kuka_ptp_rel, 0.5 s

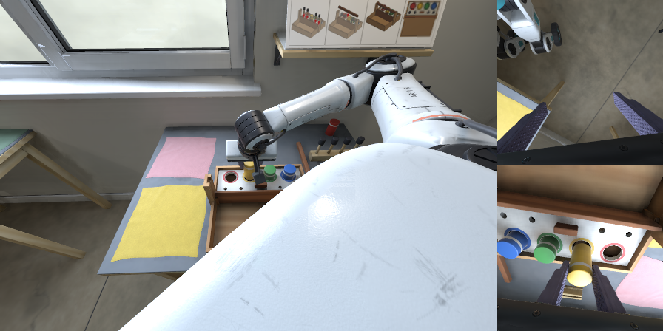R joints 85 63 -100 134 -125 91 -66, 400 -303 111, 33 -27 -91, 64 77 1, 42. L joints -9 110 20 121 112 -89 35, 341 371 262, 0 0 -100, 0 100 0, 128. Torso joints 346. Base. Head -42 50. Camera 127 -52 550, 48 -43 -77, -67 -74 0

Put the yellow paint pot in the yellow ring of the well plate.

R: PTP_REL {A1 -0.51, A2 -0.48, A3 -0.38, A4 -0.39, A5 -0.44, A6 0.06, A7 0.17}
R: GRIP(36.4)
